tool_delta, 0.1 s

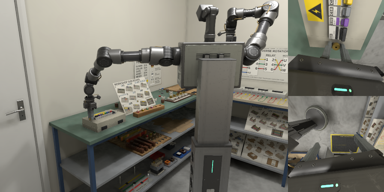R 658 104 1727, 0 100 0, 44 0 90, 110. L -389 546 1489, 0 100 0, 65 0 -76, 28. Base. Camera 635, 0 25 97, 100 1 0

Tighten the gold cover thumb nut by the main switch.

R500499500 L499500500500500500500
